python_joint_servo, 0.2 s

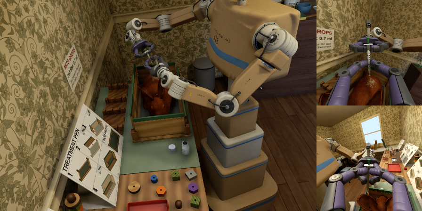R joints 59 40 -42 74 -68 52 141, 437 -136 425, -8 100 -2, 96 8 -27, 1, tips 0 -10 130, 0 7 131. L joints 42 3 -35 83 -50 5 142, 426 -134 394, 9 -100 2, -96 -8 27, 3, tips 0 10 146, 0 -10 146. Torso joints 620. Base. Camera 674 991 984, -17 -77 -61, -94 31 -12
right.servo_j([1.037, 0.707, -0.731, 1.297, -1.185, 0.906, 2.463])
right.gripper.move(0.001)
right.move_thumb(0.000, -0.010, 0.130)
right.move_index(0.000, 0.007, 0.131)
left.servo_j([0.739, 0.056, -0.618, 1.445, -0.875, 0.093, 2.480])
left.gripper.move(0.003)
left.move_thumb(0.000, 0.010, 0.146)
left.move_index(0.000, -0.010, 0.146)
torso.move(0.620)
base.move(0.000, 0.000, 0.000)

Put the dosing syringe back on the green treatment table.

right.gripper.move(0.000)
right.move_thumb(0.000, -0.009, 0.130)
right.move_index(0.000, 0.004, 0.129)
left.gripper.move(0.000)
left.move_thumb(0.000, 0.003, 0.143)
left.move_index(0.000, -0.001, 0.143)
